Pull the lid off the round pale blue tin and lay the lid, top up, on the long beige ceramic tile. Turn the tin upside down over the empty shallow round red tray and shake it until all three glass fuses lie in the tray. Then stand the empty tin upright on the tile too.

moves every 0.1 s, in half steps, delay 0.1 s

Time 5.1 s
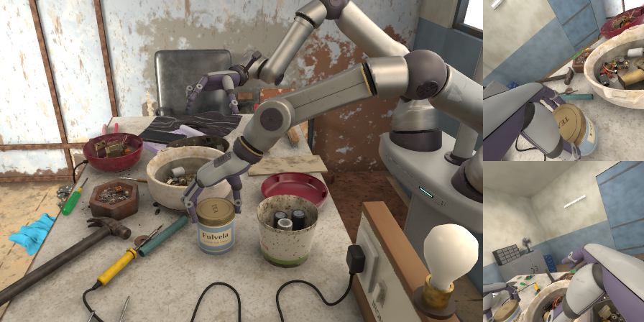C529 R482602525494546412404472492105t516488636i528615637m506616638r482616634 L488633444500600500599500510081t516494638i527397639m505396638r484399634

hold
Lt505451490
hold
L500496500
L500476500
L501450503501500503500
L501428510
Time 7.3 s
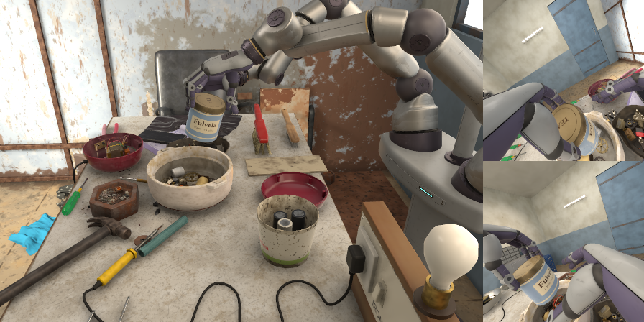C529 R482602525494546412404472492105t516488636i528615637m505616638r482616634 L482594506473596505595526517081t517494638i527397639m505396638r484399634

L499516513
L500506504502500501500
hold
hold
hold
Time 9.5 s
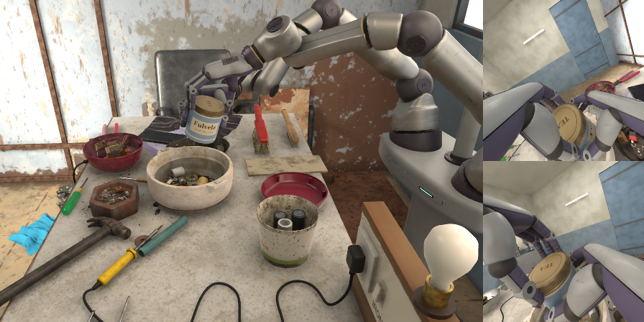C529 R477606508494547412404472492087t517500637i527606638m505601638r484600634 L482597508472596506595527518081t517494638i527398639m506396638r484399634

Rt501526500i499484501m500492499
Rt502547495i498472501m500486499
Rt503553490i498470499m500482498r500499500
Rt503551490r501491500
Rt504552488i498470497m500479497
hold
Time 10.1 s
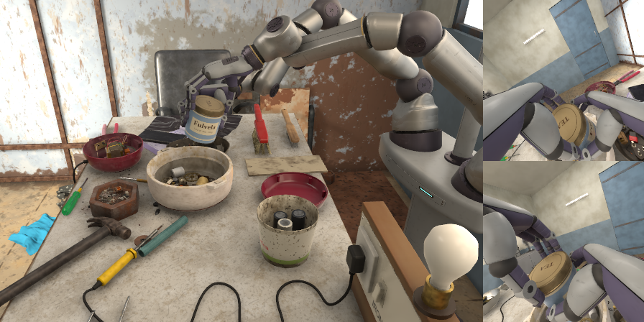C529 R477606508493547412405471492077t517507638i527600639m505601638r484599634 L482597508471596506594527518081t517494638i527397639m506396638r484399634

Rr501491500
hold
L501496498
L504484498
R499500502500500500500 L509468496
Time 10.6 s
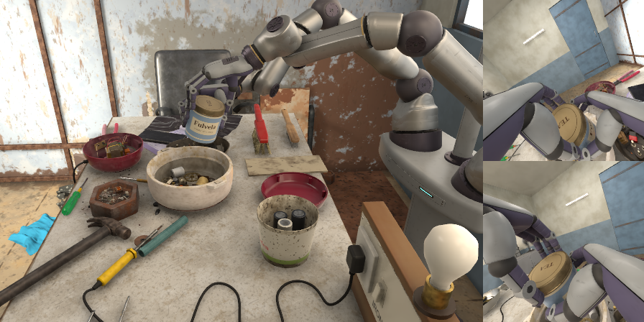C529 R477606508493547412405471492076t518506638i527598639m505599638r484597634 L482596508472596506595527518081t517494638i527397639m505396638r484399634

L514456497
Rt501553487m500481497 L515450498
L513460498
L513460498
L511464497
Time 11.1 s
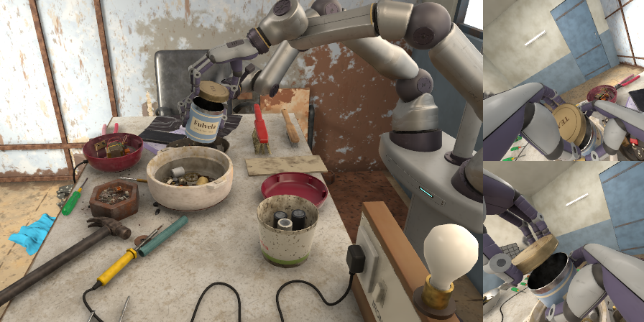C529 R477606508493547412405471492076t518506637i527598639m505599638r484597634 L485585507471596506595527518081t517494638i527397638m505396638r484399634

L508472498
L505482499
Rt501553488
hold
hold
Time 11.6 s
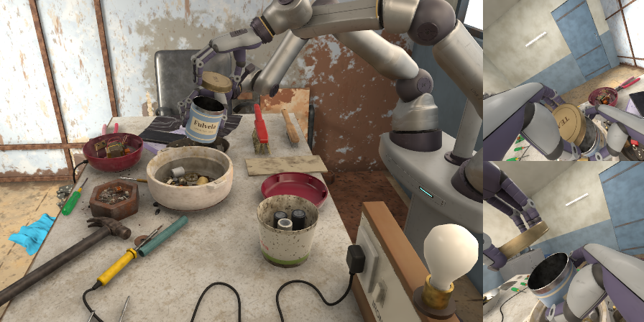C529 R477606508493547412405471492076t517506637i527598639m505599638r484597634 L487580507471596506595527518081t517494638i527397638m506396638r484399634

hold
hold
L500502500
hold
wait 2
L520504491499500497500
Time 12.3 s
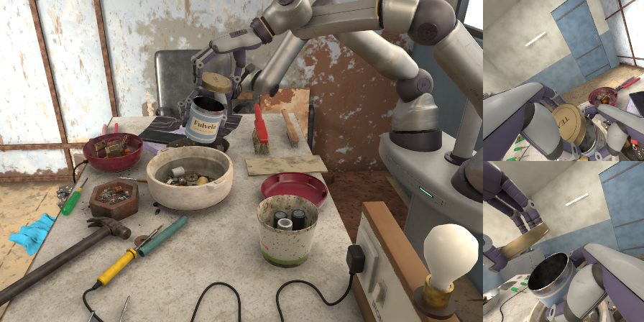C529 R477606508493547412405471492076t517506637i527598639m506599638r484597634 L487581507471596506595527518081t517494638i527397638m505396638r484399634

L541510483
L561524480499502495500
L575544487497502489500
L577560500497502486500
L569572513498502485500
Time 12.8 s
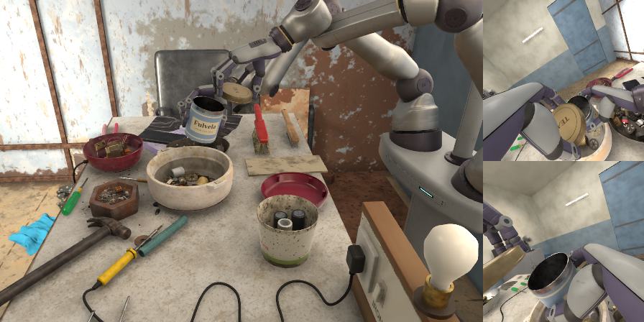C529 R477606508494547412405471492076t517506637i527598639m506599638r484597634 L501588503477597504596522517081t517494638i527397638m506396638r484399634

L559578526499502486500
L553580532498502487500
L547584538497502486500
L543586542497502486500
L536584545497502489500
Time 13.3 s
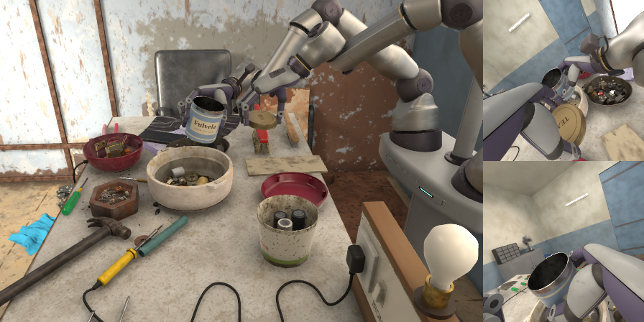C529 R477606508493547412405471492076t517506637i527598639m506599638r484597634 L517610511489599502598510515081t517494638i527397638m505396638r484399634

L531582549499502490500
L518580555499500490500
L506578560499500490500
L496574558500502493500
L491566550500502496500
